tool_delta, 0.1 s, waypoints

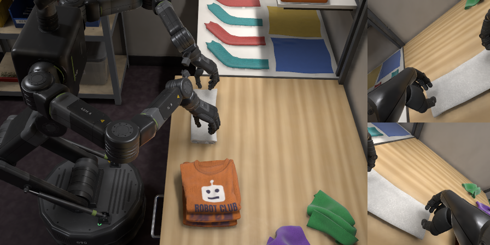R 74 1139 1039, -7 100 7, 100 7 -4, 25, tips 15 27 124, 21 67 125, 4 67 125, -13 67 122, -28 69 109. L 83 1138 1248, -7 100 -7, -100 -7 5, 25, tips 15 -27 124, 21 -66 125, 4 -67 125, -13 -67 121, -27 -69 109. Base. Camera 2009, 0 74 68, 100 0 0

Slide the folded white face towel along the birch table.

R503502525496495500501t500499500i500500500m500500500r500500500l500499500 L498498525504495499501t500501500i500500500m500499500r500500500l500500500 B500500500
